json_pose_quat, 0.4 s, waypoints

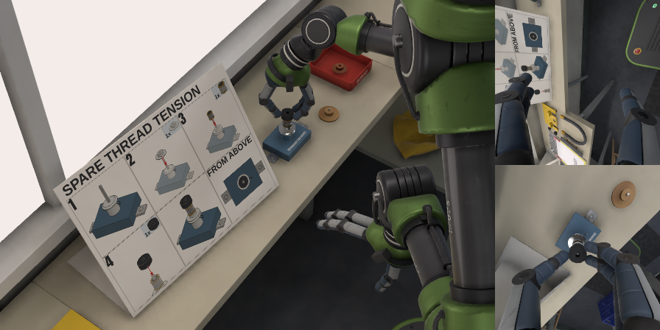R 551 -68 101, -1 -1 -100, -71 -70 1, 23, tips 0 -22 145, 12 18 147, -12 18 146. L 200 184 188, 57 0 -82, -82 0 -57, 126, tips 0 75 145, 12 -74 147, -12 -74 147. Base. Camera -194 878 1349, 44 -48 -76, -76 -65 -2
{"right": {"position": [0.551, -0.068, 0.101], "rotation": [0.004, 0.922, -0.387, -0.002], "gripper": 0.023, "thumb": [0.000, -0.022, 0.145], "index": [0.012, 0.018, 0.147], "middle": [-0.012, 0.018, 0.146]}, "left": {"position": [0.200, 0.184, 0.188], "rotation": [0.211, -0.675, 0.675, -0.213], "gripper": 0.126, "thumb": [0.000, 0.075, 0.145], "index": [0.012, -0.074, 0.147], "middle": [-0.012, -0.074, 0.147]}, "base": [0.000, 0.000, 0.000]}

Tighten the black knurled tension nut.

{"right": {"position": [0.551, -0.067, 0.100], "rotation": [0.001, 0.999, 0.041, -0.001], "gripper": 0.029, "thumb": [0.000, -0.024, 0.145], "index": [0.012, 0.023, 0.147], "middle": [-0.012, 0.023, 0.146]}, "left": {"rotation": [0.212, -0.675, 0.674, -0.213]}}
